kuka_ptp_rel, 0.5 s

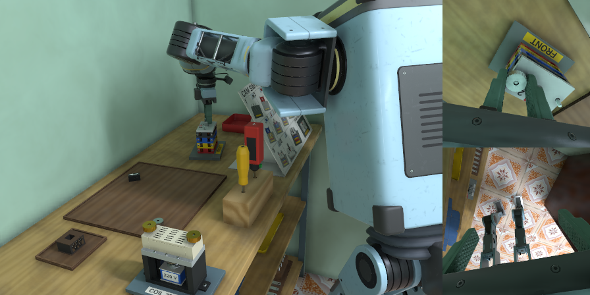R joints 101 37 -57 131 -77 116 -85, 330 -157 301, 0 0 -100, 0 -100 0, 110. L joints -61 140 58 67 107 -69 -68, 596 367 115, 0 1 -100, -100 -1 0, 26. Torso joints 459. Base. Camera -723 545 572, 91 -15 -39, -18 -98 -4

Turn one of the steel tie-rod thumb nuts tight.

R: PTP_REL {A1 0.14, A2 0.05, A3 0.13, A4 0.05, A5 0.15, A6 0.05, A7 0.05}
L: PTP_REL {A1 -1.52, A2 -0.87, A3 3.52, A4 0.53, A5 -3.05, A6 -1.45, A7 -33.48}
L: GRIP(14.7)
